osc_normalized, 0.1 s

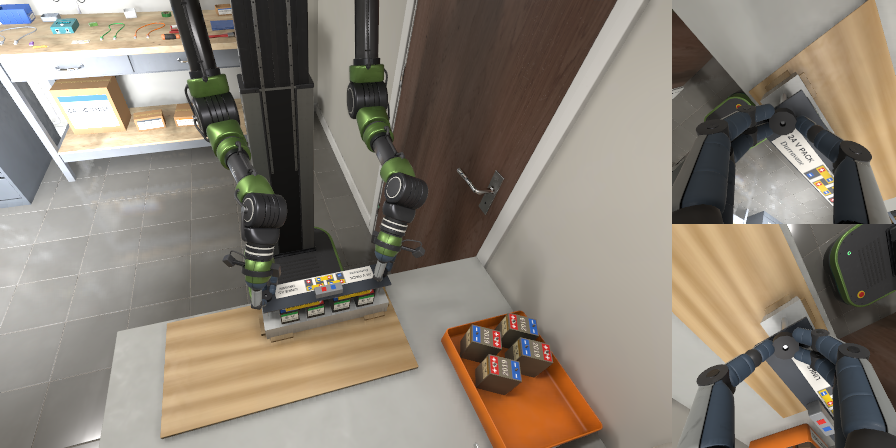R 599 -153 160, -1 1 -100, -90 44 1, 18, tips 0 -18 144, 12 18 146, -12 17 145. L 601 151 160, 0 1 -100, 76 -65 -1, 21, tips 0 20 145, 12 -19 145, -12 -18 146. Base. Camera 1068 -141 901, -65 22 -73, 27 96 4

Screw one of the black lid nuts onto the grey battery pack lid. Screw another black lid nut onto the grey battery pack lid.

[-0.006, -0.003, 0.004, -0.008, 0.003, -0.295, 0.95, 0.000, -0.009, 0.010, 0.000, 0.000, 0.000, 0.000, 0.007, 0.003, 0.000, 0.000, 0.000, -0.009, 0.004, -0.294, 0.93, 0.000, -0.014, -0.007, 0.000, 0.013, -0.007, 0.000, 0.013, -0.006, 0.000, 0.000, 0.000]
